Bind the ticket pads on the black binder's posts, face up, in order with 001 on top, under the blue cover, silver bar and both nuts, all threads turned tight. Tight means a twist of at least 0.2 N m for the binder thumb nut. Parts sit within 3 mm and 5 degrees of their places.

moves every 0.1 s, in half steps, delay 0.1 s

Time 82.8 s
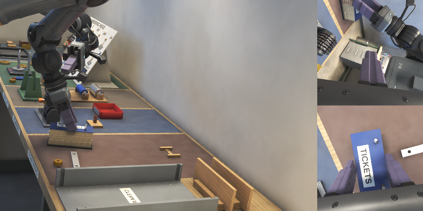C516 R451628607544590507515500401057e458517563 L433597653482534408493406466000e367546731

hold
hold
hold
hold
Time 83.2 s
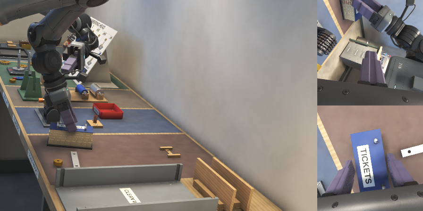C516 R451628607544590507515500401063e458517563 L433597653482534408493406466000e367546731

R500498500
R500484500
R502466496e490470486
R508458478
R516460458500502502500
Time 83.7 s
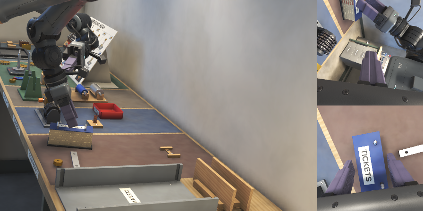C516 R452623606544590507515500401063e457513561 L433597654482534408493406466000e367546731

R523476434496508506500
R525496418490516512500
R525516416486524516500e507506430
R523528420484528516500
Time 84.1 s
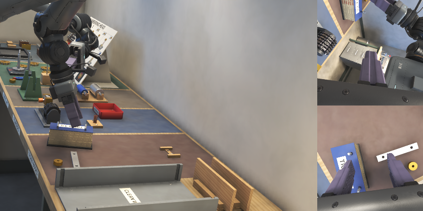C516 R456620590538592499506496400063e458510544 L433597653482534408493406467000e367546731

R517542432482528516500
R511550446480528514500
R508540460480530514500
R502524474480530512500
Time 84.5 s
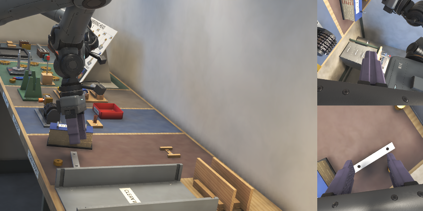C516 R460630575522595476483480404063e462517539 L433597653482534408493406466000e367546731

R500512484478528510500
R498506490480532508500
R498502496492550492500
R500500498502568474500e500500512
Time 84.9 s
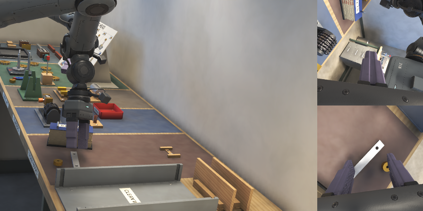C516 R460632573510592461463467413063e463520545 L433597654482534408493406466000e367546731

R500500498508580464500e494486512
R500498500510586462500e496490504
R500498502510578466500
R500500500508562472500
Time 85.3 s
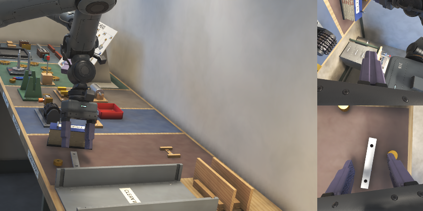C516 R460631573510591460413488451063e462519547 L433597653482534408493406466000e367546731

R500502500504540482500
R500500500502520492500
R500500500
R500500500500502500500
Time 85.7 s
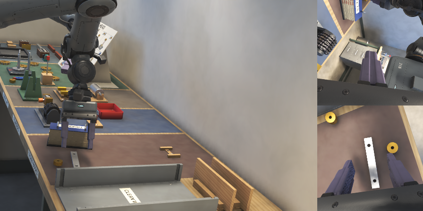C516 R460631573510591460403500475063e463521546 L433597653482534408493406466000e367546731

hold
hold
R500500500500500500493
hold
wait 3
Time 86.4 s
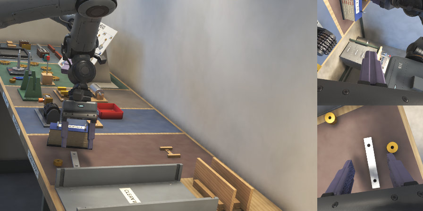C516 R460631573510591460403500476063e463521546 L433597653482534408493406466000e367546731

R500500500500500500493
hold
R500500500500500500493
hold
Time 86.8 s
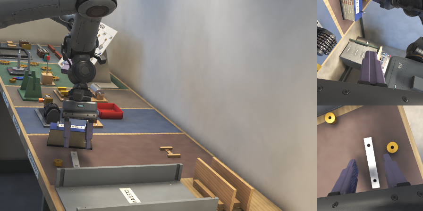C516 R460631573510591460403500476043e463521546 L433597653482534408493406466000e367546731

R500500500500500500493
hold
R500500500500500500492
hold
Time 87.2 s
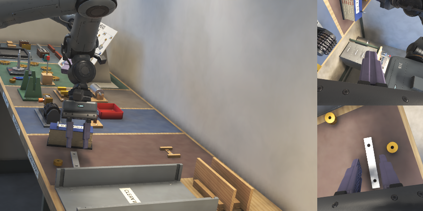C516 R460631573510591460403500476029e463521546 L433597653482534408493406466000e367546731

hold
R500510500
R500528500
R500540500e504520518
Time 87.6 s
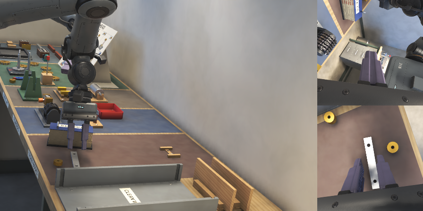C516 R460633573510591460403500476028e463521546 L433597653482534408493406466000e367546731

R498538500e504520516
R500526500
R500516500
R500508500
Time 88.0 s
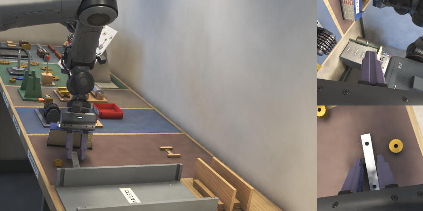C516 R460640573510591460403500476028e464526549 L433597653482534408493406466000e367546731

hold
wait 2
R500500500500498500472
hold
hold
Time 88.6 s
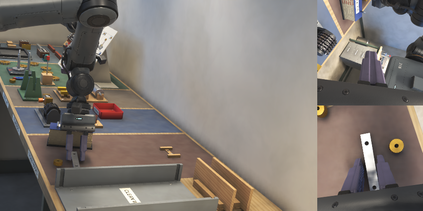C516 R460641573510591460403500475028e464527550 L433597653482534408493406466000e367546731

hold
hold
hold
hold
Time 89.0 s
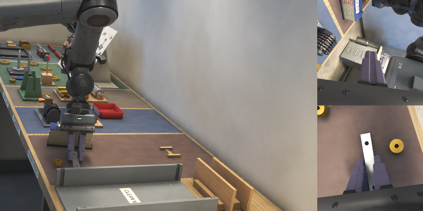C516 R460641573510591460403500475017e464527550 L433597653482534408493406466000e367546731

hold
R500490500
R500472502
R500452506502496500500
R496432514506486500500
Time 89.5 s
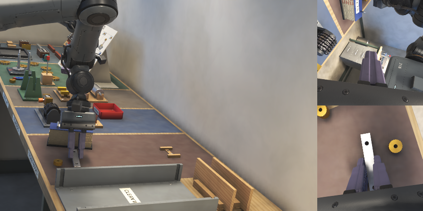C516 R460637573510591460403500475017e463523548 L433597653482534408493406466000e367546731

R494422524510476500500
R492422534512470500500e474434478
R485440550512466500500e466428508
R477470572512464498500e472452538
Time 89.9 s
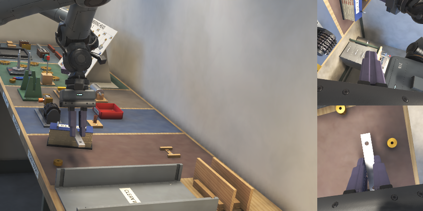C516 R459622578516594469409503460017e460512543 L433597653482534408493406467000e367546731

R475494582512464496500e485482552
R475504580512466494500e491496552
R481506566510466494500e500510536
R488510544510464492500e506516518
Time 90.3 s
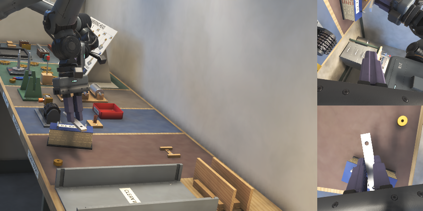C516 R453618595526595483423510437017e455506554 L433597654482534408493406466000e367546731

R496510526510464492500
R500506516508464490500
R500502508500460492500
R500500504488452496500
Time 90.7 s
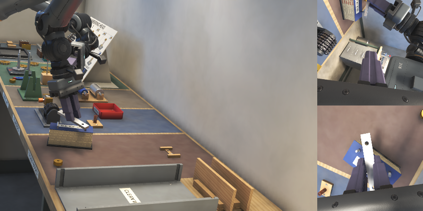C516 R452620602535594498444519419017e456508555 L433597653482534408493406466000e367546731

R502500500480444498500
R500500500476436500500e492488502
R500498500476438500500
R500498500480448498500
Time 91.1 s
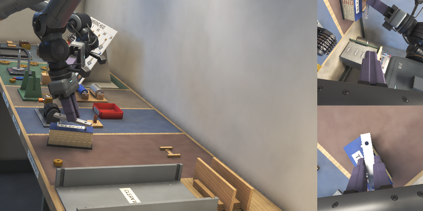C516 R452620603537593501484507402017e455507556 L433597653482534408493406466000e367546731

R500500500486462498500
R500500500492480500500
R500500498496492500500
hold
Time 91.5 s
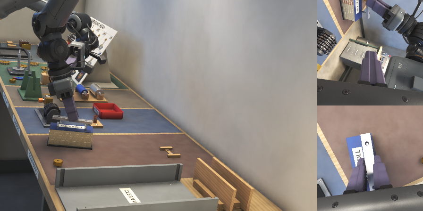C516 R452620603537593501513496401017e455506556 L433597653482534408493406466000e367546731

hold
hold
R500502500
R500504500498498500500
R500508500
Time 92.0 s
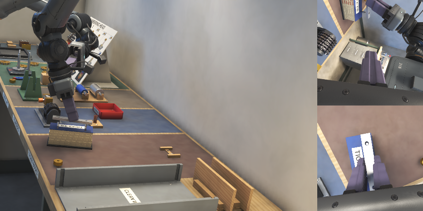C516 R452621602537593501515495401017e455506556 L433597653482534408493406466000e367546731

R500510500
R500512502
R502514502
R502518502
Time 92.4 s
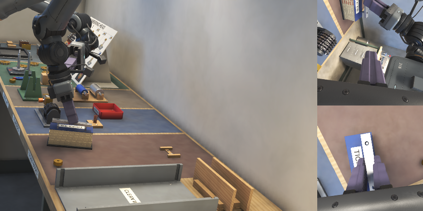C516 R452623603537593501515495401017e455507558 L433597653482534408493406466000e367546731

R500518500502500500500
R500514500504500498500
R498508498506500496500
R498504498506500494500
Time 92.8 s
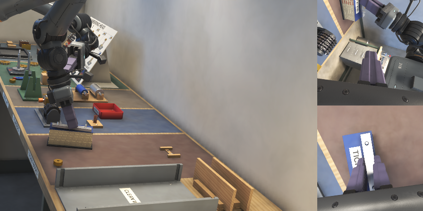C516 R452627603538592503515496401017e457510559 L433597653482534408493406466000e367546731

R500504500506500496500
R500502500504500498500
hold
hold
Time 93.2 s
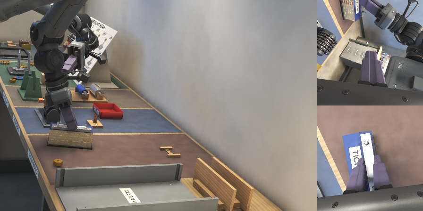C516 R452627602541591506515500401017e457511559 L433597653482534408493406466000e367546731

R500500500500500500517
hold
hold
hold
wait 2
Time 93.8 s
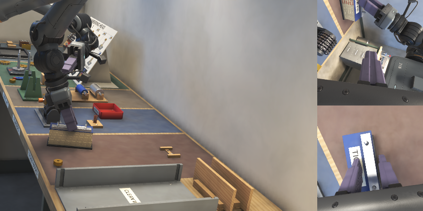C516 R452627602541591506515500401034e457511559 L433597653482534408493406466000e367546731

R500490500e492488502
R500474500
R508464490498494502500
R520462470492486504500e507488420
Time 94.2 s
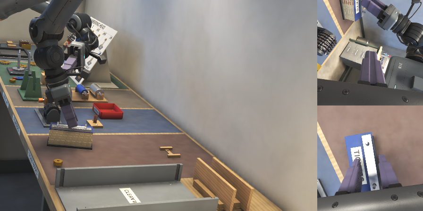C516 R452623602540591506516499401034e456508558 L433597654482534408493406466000e367546731

R533472450488478506500e521512384
R543488434486470510500e520536362
R547498427486466510500e510542360
R549502425486466510500e498550366
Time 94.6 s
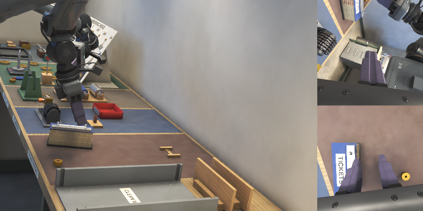C516 R460618590534594505535492406034e459510535 L433597653482534408493406466000e367546731

R547502425488466510500e485544378
R547502425488466510500
R549500425488466510500
R549500427490464512500e469540416
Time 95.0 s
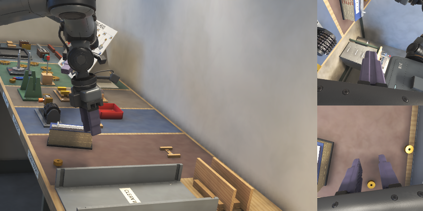C516 R471619573525597504558488419034e456519507 L433597653482534408493406466000e367546731

R547500427490464512500e469540424
R547502425490464510500e471528444
R545508431492464510500e478518462
R537520442492464512500
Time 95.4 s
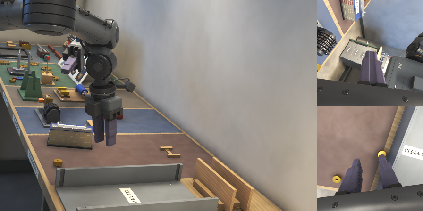C516 R481619557515599502579489439034e449527491 L433597653482534408493406466000e367546731

R524528460494464512500
R510530482494464510500
R500524496496464510500
R496514502496464512500
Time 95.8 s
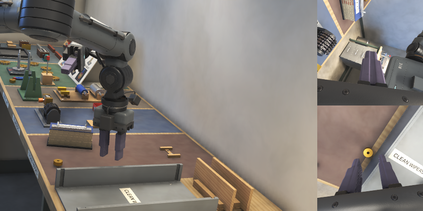C516 R485625550506600501593495463034e448530489 L433597653482534408493406466000e367546731

R498506500496454510500
R500500500498436504500e504508504
R500500500500430500500
R498500500500434500500
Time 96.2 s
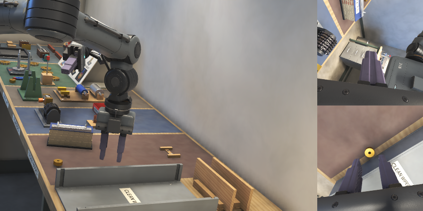C516 R485626550500600500600500504034e450530492 L433597653482534408493406466000e367546731

R500498502500448500500
R500500500500470500500
R500502500500486500500
R500500500
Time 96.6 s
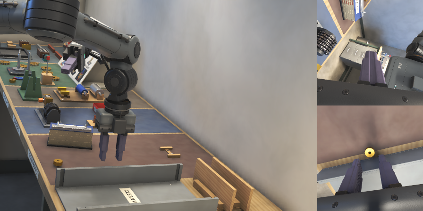C516 R485626550500600500593500536034e450530492 L433597653482534408493406466000e367546731

hold
hold
hold
R500520498
R500538498
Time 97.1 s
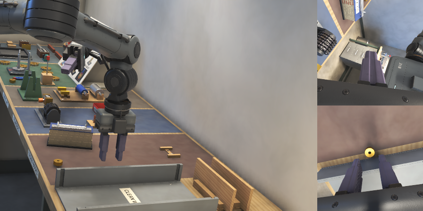C516 R485626550500600500593500537034e450530492 L433597653482534408493406466000e367546731

R498548500e508528502
R500550500e508538500
R500546500e506538498
R500536500e504522500
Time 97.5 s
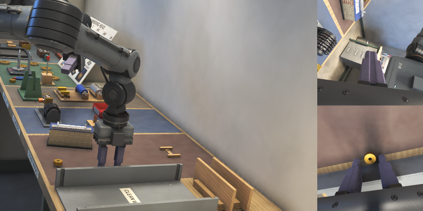C516 R485636550500600499593500537034e452536492 L433597653482534408493406466000e367546731

R500522500
R500510500
hold
hold
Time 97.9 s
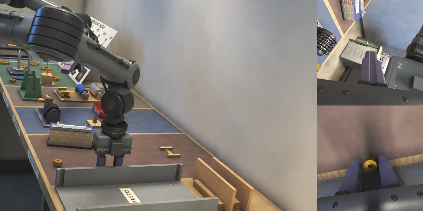C516 R485642550500600500593500537034e452539493 L433597653482534408493406466000e367546731

R500500500
hold
R500500500500500500466
hold
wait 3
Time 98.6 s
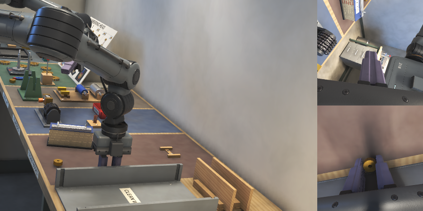C516 R485642550500600500593500537024e452539493 L433597653482534408493406466000e367546731

hold
R500496500 L502502496
R500476500 L508508482
R500450500 L516516462500502500500
R502422498 L523526440
